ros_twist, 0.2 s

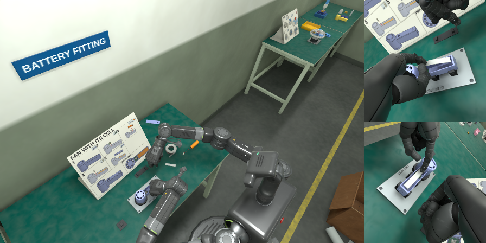R 565 121 106, 0 -1 -100, -23 97 -1, 0, tips 21 44 81, 18 46 124, 6 44 74, -10 40 66, -23 39 60. L 444 210 93, -1 -1 -100, -96 -29 2, 0, tips 33 -78 95, 29 -110 122, 5 -40 64, -10 -38 59, -22 -37 54. Base. Camera 94 526 1177, 42 -52 -74, -72 -69 8

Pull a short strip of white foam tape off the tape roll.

right_twist: {linear: {x: 0.000, y: 0.000, z: 0.000}, angular: {x: 0.00, y: 0.00, z: 0.00}}
right_gripper: {position: 0.000}
right_thumb: {thumb_x: 0.000, thumb_y: 0.000, thumb_z: 0.000}
right_index: {index_x: 0.000, index_y: 0.000, index_z: 0.000}
right_middle: {middle_x: 0.000, middle_y: 0.000, middle_z: 0.000}
right_ring: {ring_x: 0.000, ring_y: 0.000, ring_z: 0.000}
right_little: {little_x: 0.000, little_y: 0.000, little_z: 0.000}
left_twist: {linear: {x: 0.003, y: 0.011, z: -0.037}, angular: {x: -0.01, y: 0.00, z: -0.13}}
left_gripper: {position: 0.000}
left_thumb: {thumb_x: 0.000, thumb_y: 0.000, thumb_z: 0.000}
left_index: {index_x: 0.000, index_y: 0.000, index_z: 0.000}
left_middle: {middle_x: 0.000, middle_y: 0.000, middle_z: 0.000}
left_ring: {ring_x: 0.000, ring_y: 0.000, ring_z: 0.000}
left_little: {little_x: 0.000, little_y: 0.000, little_z: 0.000}
cmd_vel: {linear: {x: 0.000, y: 0.000}, angular: {z: 0.00}}
